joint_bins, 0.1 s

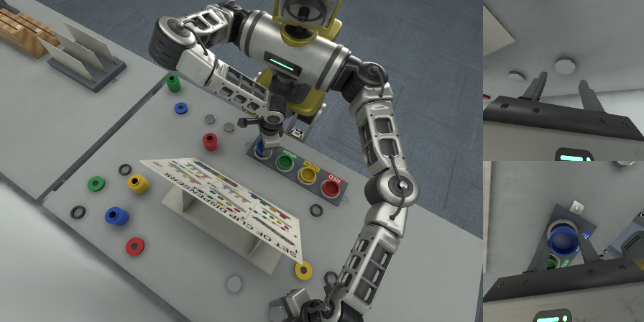R joints 114 -3 -111 118 -77 60 -18, 242 52 52, 0 0 -100, -76 -65 0, 52. L joints 86 37 -96 39 -70 61 -37, 662 341 49, 36 -25 -90, 56 83 0, 62. Torso joints 334. Base. Camera 611 156 744, -36 -19 -91, -53 85 4

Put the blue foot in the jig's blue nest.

126 127 126 128 125 126 129 99 125 127 129 126 128 126 126 144 128 128 128 128
